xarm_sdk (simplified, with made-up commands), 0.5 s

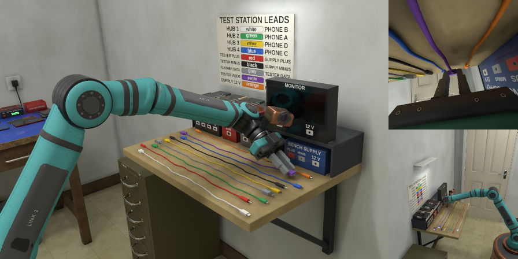R 920 -246 29, -1 -82 -58, 100 -1 -1, 19. Camera 67 -878 535, 59 74 -33, 77 -64 -7
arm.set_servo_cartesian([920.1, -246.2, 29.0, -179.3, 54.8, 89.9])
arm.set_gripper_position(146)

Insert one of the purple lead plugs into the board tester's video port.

arm.set_servo_cartesian([894.8, -237.8, 73.3, -179.7, 55.0, 104.8])
arm.set_gripper_position(3)
